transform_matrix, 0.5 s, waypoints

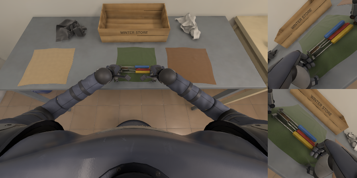R 451 -119 14, 3 0 -100, 99 9 3, 28, tips 15 28 123, 21 70 125, 4 72 125, -12 70 122, -28 72 109. L 453 104 15, 4 0 -100, -99 12 -4, 29, tips 15 -27 123, 21 -70 125, 4 -73 124, -13 -71 122, -27 -73 109. Base. Head 0 66. Camera 108 0 597, 41 0 -91, 0 -100 0
right matrix: -0.095 0.995 0.032 0.451 0.995 0.095 0.002 -0.119 -0.001 0.032 -0.999 0.014; gripper: 0.028; thumb: 0.015 0.028 0.123; index: 0.021 0.070 0.125; middle: 0.004 0.072 0.125; ring: -0.012 0.070 0.122; little: -0.028 0.072 0.109
left matrix: -0.118 -0.992 0.035 0.453 -0.993 0.118 0.000 0.104 -0.004 -0.035 -0.999 0.015; gripper: 0.029; thumb: 0.015 -0.027 0.123; index: 0.021 -0.070 0.125; middle: 0.004 -0.073 0.124; ring: -0.013 -0.071 0.122; little: -0.027 -0.073 0.109
base: 0.000 0.000 0.000
head: 0.001 1.150

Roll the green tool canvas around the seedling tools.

right matrix: -0.095 0.995 0.034 0.452 0.996 0.095 0.002 -0.119 -0.001 0.034 -0.999 0.012; gripper: 0.040; thumb: 0.015 0.018 0.125; index: 0.021 0.074 0.126; middle: 0.004 0.073 0.126; ring: -0.012 0.072 0.122; little: -0.028 0.075 0.109
left matrix: -0.110 -0.993 0.037 0.455 -0.994 0.110 -0.001 0.105 -0.004 -0.037 -0.999 0.012; gripper: 0.039; thumb: 0.015 -0.018 0.124; index: 0.021 -0.073 0.125; middle: 0.004 -0.072 0.125; ring: -0.013 -0.072 0.122; little: -0.027 -0.074 0.109
